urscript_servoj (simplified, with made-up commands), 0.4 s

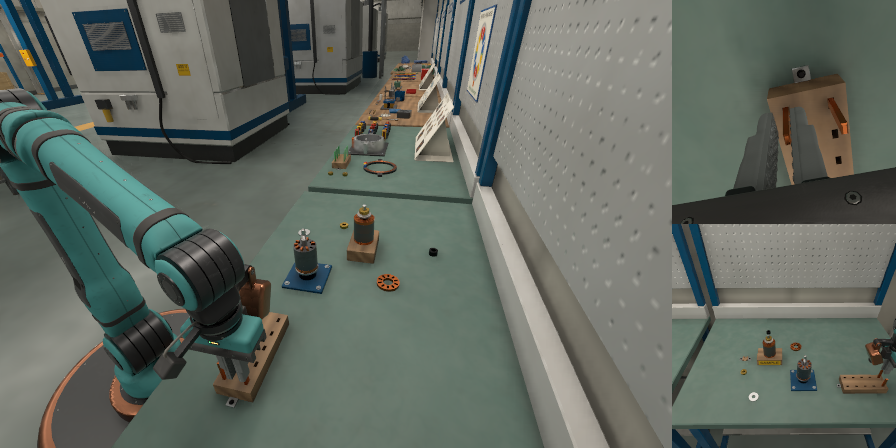R joints 7 -10 118 0 72 -110, 535 -59 83, 0 1 -100, -98 -22 0, 12. Camera 829 -254 555, -38 76 -52, 90 43 -3
servoj([0.1260, -0.1749, 2.0574, 0.0056, 1.2621, -1.9160])
rq_move(228)

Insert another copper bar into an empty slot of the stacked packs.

servoj([0.1208, -0.1763, 2.0587, -0.0030, 1.2602, -1.9081])
rq_move(255)
